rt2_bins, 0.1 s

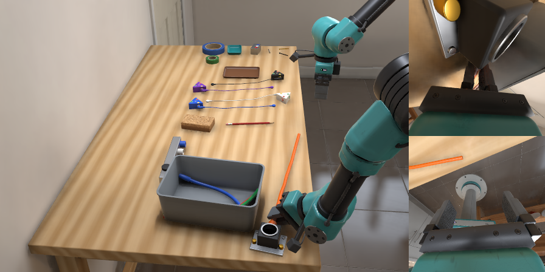R 544 -43 174, 0 0 -100, 28 -96 0, 94. L 475 436 29, 78 -6 -62, 62 17 76, 12. Camera 136 1244 846, 48 -69 -54, -84 -54 -4

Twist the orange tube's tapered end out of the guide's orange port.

0 128 127 128 128 128 128 0 128 126 129 125 136 128 254
